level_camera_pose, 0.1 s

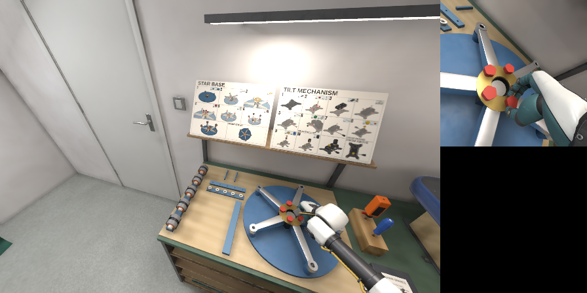R 383 703 398, -1 100 0, 16 0 99, 19, tips 14 31 123, 24 64 125, 6 65 124, -10 42 56, -22 42 51. Base. Head -13 35. Camera 817, 0 58 82, 100 0 0
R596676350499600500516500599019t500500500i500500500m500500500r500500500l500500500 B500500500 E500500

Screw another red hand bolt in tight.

R596675350500600500558500581003t503523492i497489497m499488496r500501499l501500501
